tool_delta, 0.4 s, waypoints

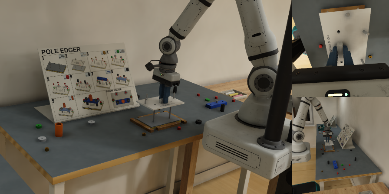R 115 508 1462, -1 100 0, -63 -1 78, 13. Base. Camera 614, 3 33 95, 100 -8 0

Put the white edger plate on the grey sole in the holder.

R499499507500500500487 B500500500
